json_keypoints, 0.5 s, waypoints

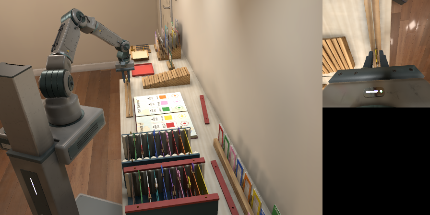R 658 3 47, 0 0 -100, -46 89 0, 18. Base. Camera -811 -805 847, 79 32 -52, 34 -94 -5
{"arm": {"points": [657.6, 3.0, 166.8, 666.6, -13.6, 46.8, 649.1, 20.2, 46.8]}, "base": [0.0, 0.0, 0.000]}

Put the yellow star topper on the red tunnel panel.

{"arm": {"points": [657.9, 3.6, 166.8, 662.5, -5.7, 46.8, 653.2, 12.2, 46.8]}, "base": [-0.6, 0.0, 0.000]}
